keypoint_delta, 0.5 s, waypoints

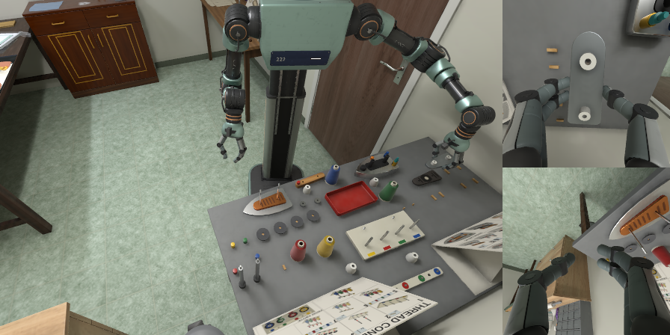R -85 754 702, -10 91 -39, 94 -5 -35, 32, tips 0 -25 145, 12 24 147, -12 24 147. L 807 808 726, 0 100 0, -37 0 93, 42, tips 0 30 145, 12 -29 146, -12 -30 147. Base. Camera 942, 0 76 65, 100 0 0

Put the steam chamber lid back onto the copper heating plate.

R502500499496500503504499499t500500500i500500500m500500500 L502501499505500487494501514t500469487i500525492m500528491 B493482493
